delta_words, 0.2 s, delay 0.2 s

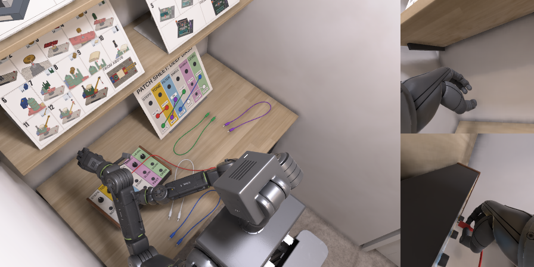R -276 1307 456, -76 34 55, -60 -7 -80, 0, tips 14 29 89, 15 47 91, 5 38 52, -9 36 46, -19 35 42. L -337 1059 527, -30 74 61, 85 49 -18, 22, tips 13 -22 104, 18 -57 105, 3 -57 105, -10 -57 102, -23 -59 92. Base. Camera 2187, 5 86 51, 100 -6 0

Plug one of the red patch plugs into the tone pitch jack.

R right 1 down 15 away 3 tipaway 0 close 1t503518489i505483488r500500500l500500500 L left 1 down 1 away 1 tipaway 0 open 1t500500500i500500500m500500500r500500500l500500500 B500500500
